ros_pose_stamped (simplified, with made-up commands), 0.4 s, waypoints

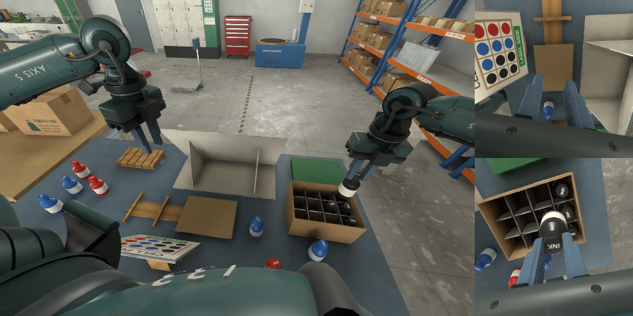R 523 -143 229, -1 0 -100, 19 -98 0, 23. L 331 348 324, 1 0 -100, 100 0 1, 27. Base. Head 23 43. Camera 106 32 586, 67 28 -68, 39 -92 0
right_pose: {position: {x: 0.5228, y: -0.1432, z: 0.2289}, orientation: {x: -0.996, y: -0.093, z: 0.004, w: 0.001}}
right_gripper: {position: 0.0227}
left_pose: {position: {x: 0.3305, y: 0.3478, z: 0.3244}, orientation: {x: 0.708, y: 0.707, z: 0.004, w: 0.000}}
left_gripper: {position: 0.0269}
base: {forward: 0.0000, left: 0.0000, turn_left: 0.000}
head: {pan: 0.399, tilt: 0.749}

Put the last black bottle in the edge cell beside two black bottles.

right_pose: {position: {x: 0.5597, y: -0.1150, z: 0.2003}, orientation: {x: -0.993, y: -0.117, z: -0.001, w: 0.001}}
right_gripper: {position: 0.0169}
left_pose: {position: {x: 0.3303, y: 0.3478, z: 0.3244}, orientation: {x: 0.708, y: 0.707, z: 0.003, w: 0.001}}
base: {forward: -0.0001, left: 0.0000, turn_left: 0.000}
